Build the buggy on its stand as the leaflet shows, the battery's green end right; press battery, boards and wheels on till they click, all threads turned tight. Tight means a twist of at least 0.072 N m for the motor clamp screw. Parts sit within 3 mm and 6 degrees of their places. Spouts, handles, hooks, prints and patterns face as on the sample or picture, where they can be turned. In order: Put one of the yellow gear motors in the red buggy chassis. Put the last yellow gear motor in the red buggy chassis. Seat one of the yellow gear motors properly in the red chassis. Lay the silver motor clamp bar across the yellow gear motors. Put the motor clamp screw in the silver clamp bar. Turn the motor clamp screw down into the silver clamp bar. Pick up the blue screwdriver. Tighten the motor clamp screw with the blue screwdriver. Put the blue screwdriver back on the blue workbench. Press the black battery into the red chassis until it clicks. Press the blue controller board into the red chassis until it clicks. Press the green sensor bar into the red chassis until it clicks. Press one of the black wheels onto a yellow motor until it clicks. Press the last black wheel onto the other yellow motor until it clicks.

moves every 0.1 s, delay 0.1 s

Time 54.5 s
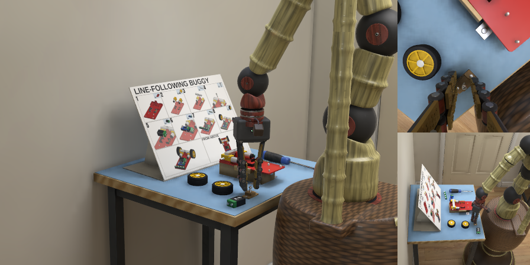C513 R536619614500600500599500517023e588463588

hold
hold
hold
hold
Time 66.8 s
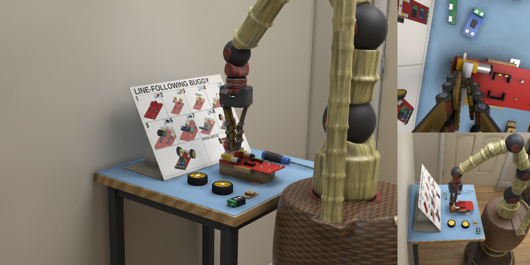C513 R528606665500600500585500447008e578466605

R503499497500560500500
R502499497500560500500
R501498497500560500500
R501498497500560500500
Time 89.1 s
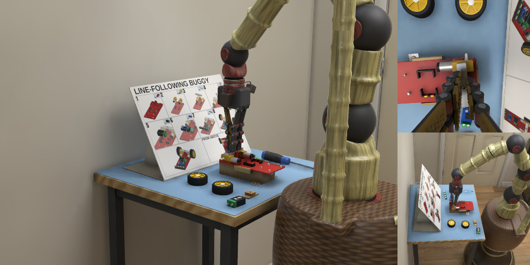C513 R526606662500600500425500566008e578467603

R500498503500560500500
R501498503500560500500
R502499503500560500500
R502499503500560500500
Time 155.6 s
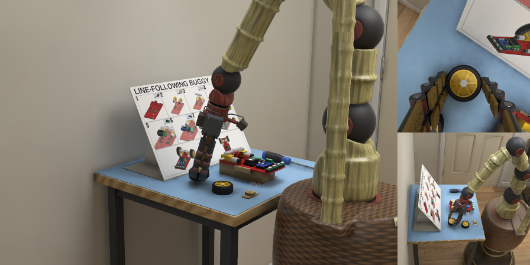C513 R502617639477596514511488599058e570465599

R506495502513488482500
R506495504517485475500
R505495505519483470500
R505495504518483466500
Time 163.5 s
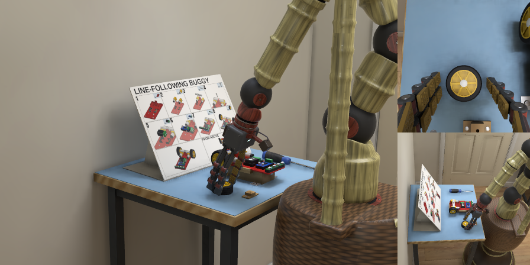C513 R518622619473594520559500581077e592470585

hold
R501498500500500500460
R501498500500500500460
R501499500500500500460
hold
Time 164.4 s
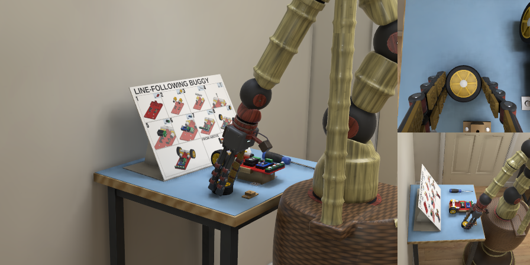C513 R518622619473594520559500581059e592470585

R502499500500500500490
hold
hold
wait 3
R501495500e504499498
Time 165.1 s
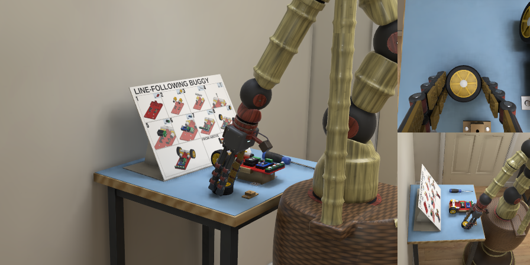C513 R518622619473594520559500581058e592470585

R502491501499500501500e506497498
R504484505498501501500
R505480510497503502500
R507480514495505502500e508488496
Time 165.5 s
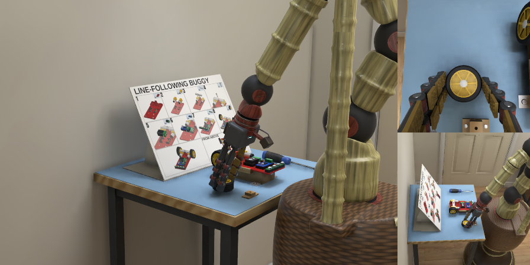C513 R519620619472594519559501581058e594468584

R509480517495505502500e518498490
R511477519494505503500
R513475522492506504500
R513473526491508504500
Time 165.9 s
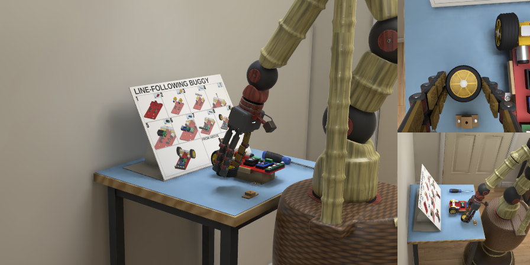C513 R522610626470594513565510576058e600465581

R514472529491509503500
R515471531490509503500
R516471533488510503500
R518474535486511503500
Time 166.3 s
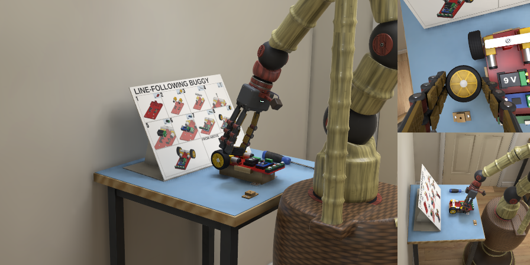C513 R528598638465593503572525565058e602465575

R521479537483513503500
R523486538480515503500
R524494541477516503500
R523501541473518502500
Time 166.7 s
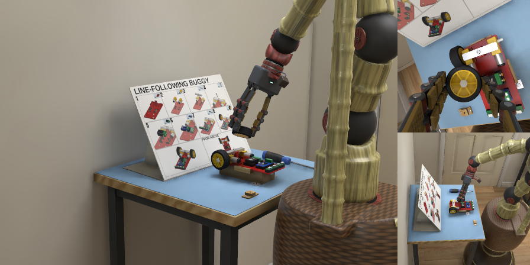C513 R536589654458590487580543541058e594464585

R520510538469520501500
R515517533466520499500
R509524526465519498500
R504529521464518496500
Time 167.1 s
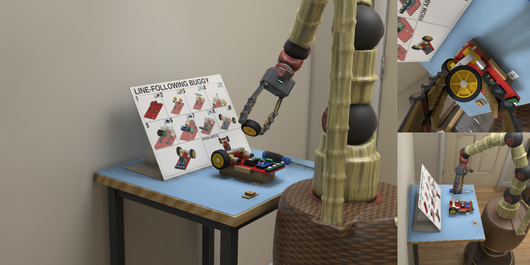C513 R543591669450580466584554502058e589469619

R502531518463516494500
R500530517464514493500
R498528515466512492500
R497525511468510492500
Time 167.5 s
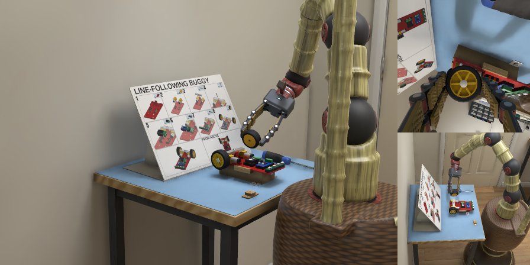C513 R544604681442554439581531451058e589488653

R494519503476507494500
R492512496484504496500
R492504492493502497500
R494500491498500499500
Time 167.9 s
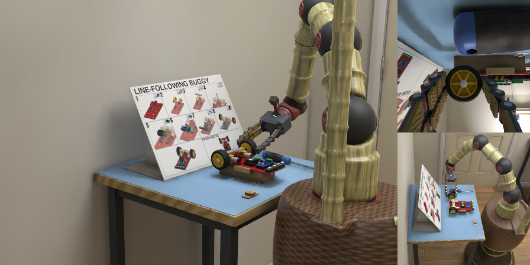C513 R542613683440535428577502436058e589505670

R497499494500500500500
hold
hold
hold
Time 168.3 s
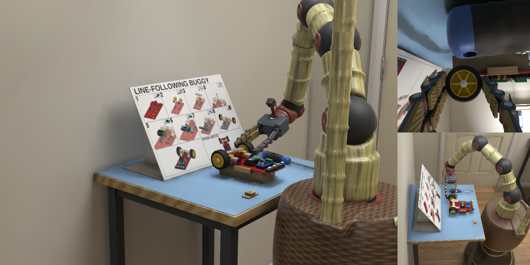C513 R540614681440534428577500436058e588506670

hold
hold
R499498498
R499497498
hold
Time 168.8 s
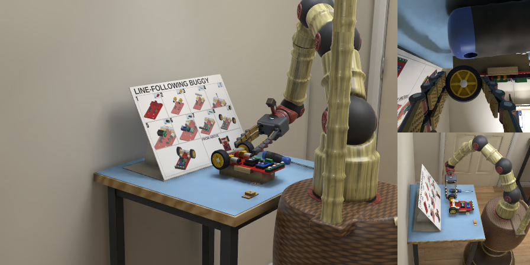C513 R540614681440534428577500436058e587505670

R500498498
hold
hold
R501499500
R502500500
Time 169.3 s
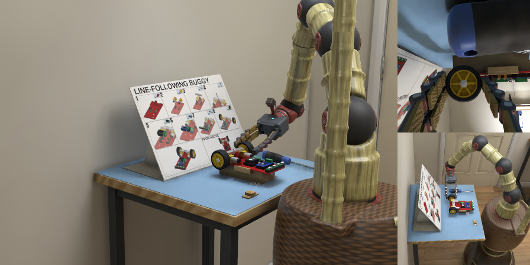C513 R540614681440534428577500436058e587505669

hold
R500499497
R498499495
R496498494
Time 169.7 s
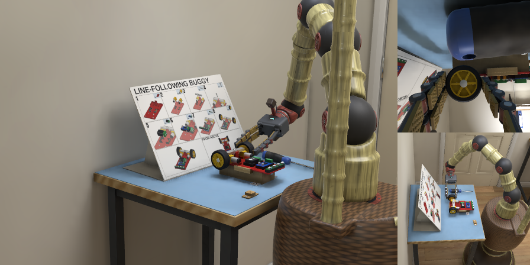C513 R540614681440534428577500436058e588506670

R496498494
R496498495
R497498494
R497498495
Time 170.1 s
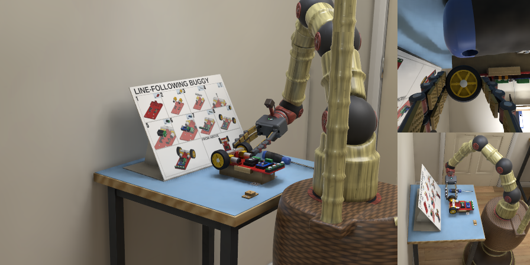C513 R539614679440534428577500436058e587505669

hold
R500499498
hold
hold
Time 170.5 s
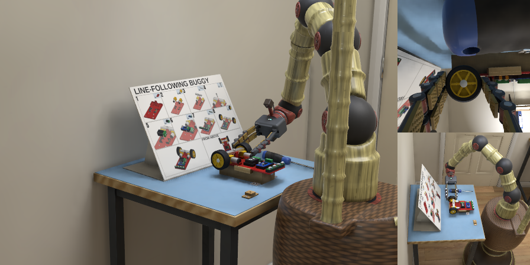C513 R538614678440534428577500436058e586505669

hold
R500498499500501500513
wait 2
R500498499
hold
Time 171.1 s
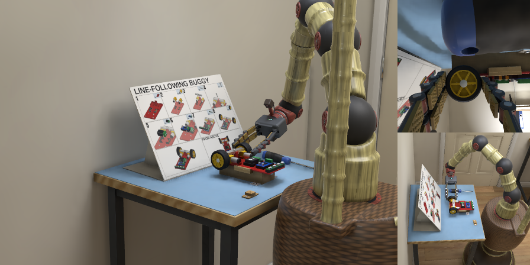C513 R538614679440534428577500436059e586504668

hold
hold
hold
R503497501
R505495505
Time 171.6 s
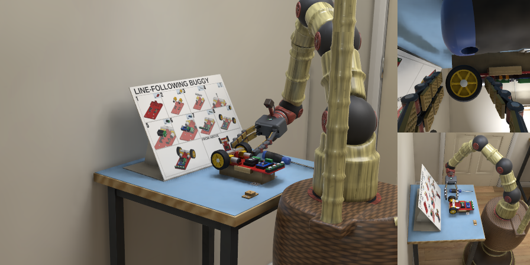C513 R538614679439534428576500435071e586504668

R509492510501500500500
R511488513503500498500
R511479516508501495500
R509472517512502493500
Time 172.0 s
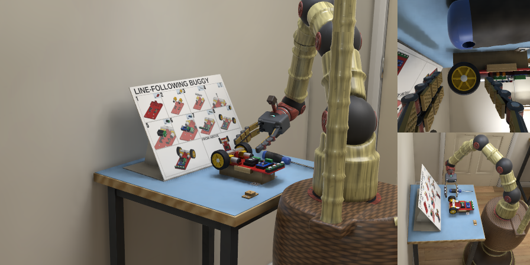C513 R542611683440536429576500435071e588503668

R506467516515502492500
R504467514516502491500
R502473511513501492500
R501482508508501495500
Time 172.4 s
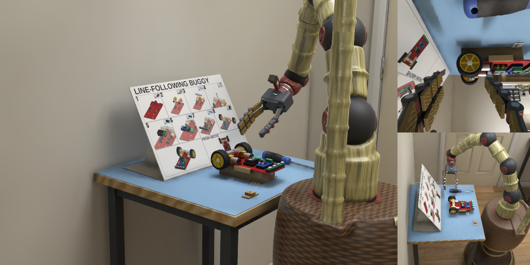C513 R544601690442553438575504434071e590488655

R501491504
R501496501501500500500
hold
hold
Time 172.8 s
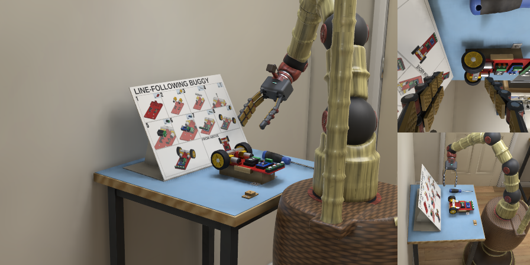C513 R545594693445563445574506433071e589484650

hold
hold
hold
hold
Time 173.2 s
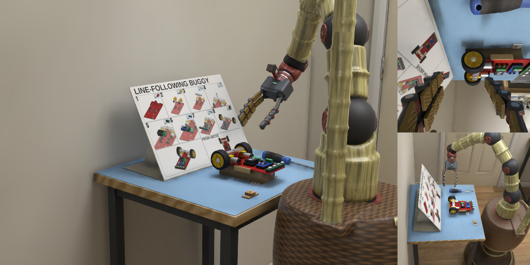C513 R545594693445563445574507433071e589484650

hold
hold
hold
hold
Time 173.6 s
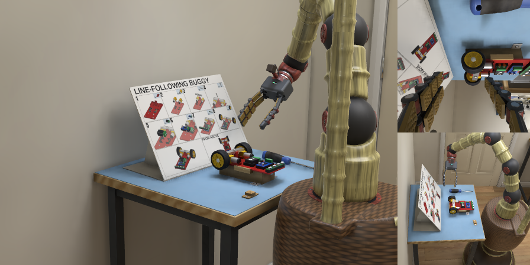C513 R545594693445563445574507433071e589484650

hold
hold
hold
hold
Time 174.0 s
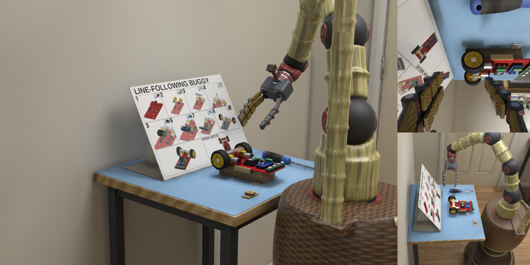C513 R545594693445563445574507433071e589484650

done
